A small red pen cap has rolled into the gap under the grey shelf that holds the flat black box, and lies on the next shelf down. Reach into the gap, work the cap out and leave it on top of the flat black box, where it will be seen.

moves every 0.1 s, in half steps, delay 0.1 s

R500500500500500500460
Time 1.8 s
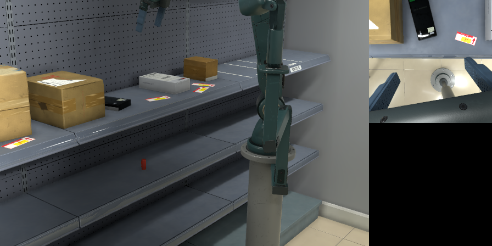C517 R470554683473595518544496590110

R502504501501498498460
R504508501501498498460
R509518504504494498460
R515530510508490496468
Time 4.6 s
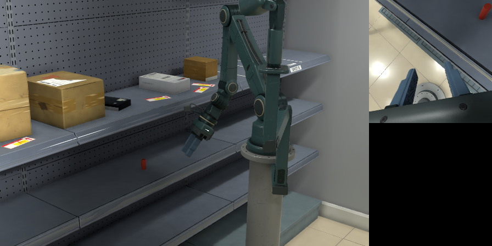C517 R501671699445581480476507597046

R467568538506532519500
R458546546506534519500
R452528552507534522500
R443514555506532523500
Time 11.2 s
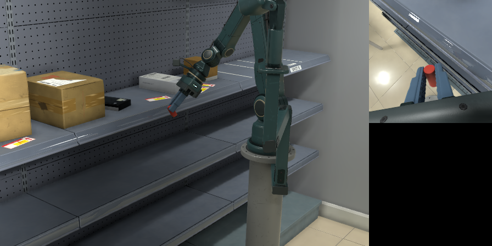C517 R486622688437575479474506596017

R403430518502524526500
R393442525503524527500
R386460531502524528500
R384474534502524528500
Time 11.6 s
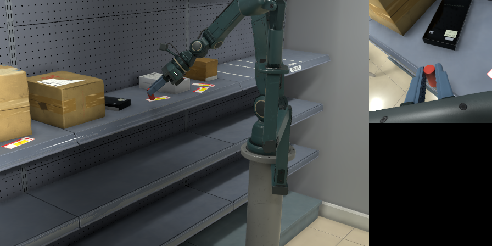C517 R466609692423564492490501599017

R385488537501522527500
R385498537501520527500
R392508537502518526500
R401516534502516521500
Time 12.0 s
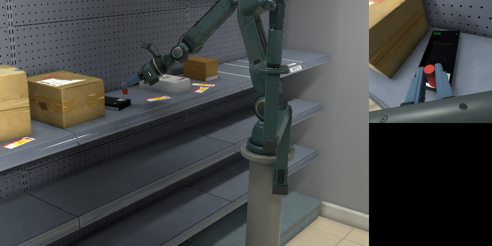C517 R443606699413549504504500600017

R416520530500514517500
R434518525501510513500
R456514518500508510500
R473510511501504506500
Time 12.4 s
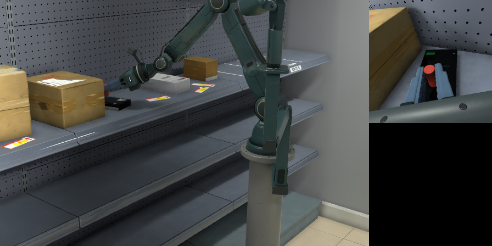C517 R428609704408538511512500599017

R487506505501502503500
hold
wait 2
R502504501
R500508500
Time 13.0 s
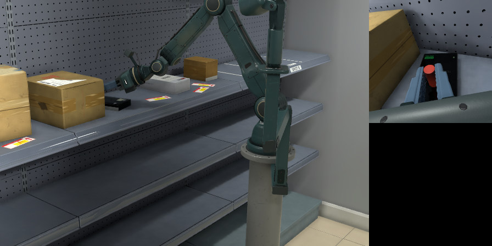C517 R425610705408537513514500599017

R500512500
R500512500
R500510500
R500508500
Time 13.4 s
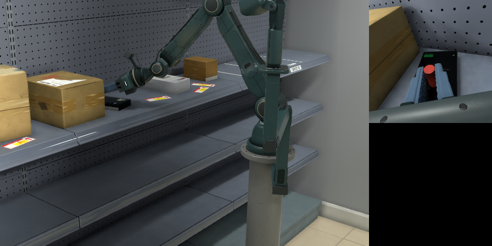C517 R425612705408537513514500599017

R500508500
R500500500
hold
hold
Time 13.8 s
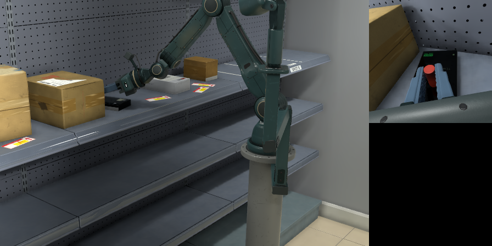C517 R425612705408536513514500599017

hold
hold
hold
R500500500500500500527
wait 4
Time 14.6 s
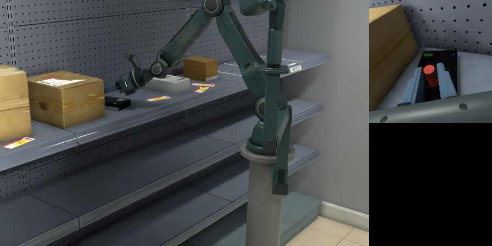C517 R425612705408537513514500599034

hold
R502498501
R510494500
R521486498
R538472495
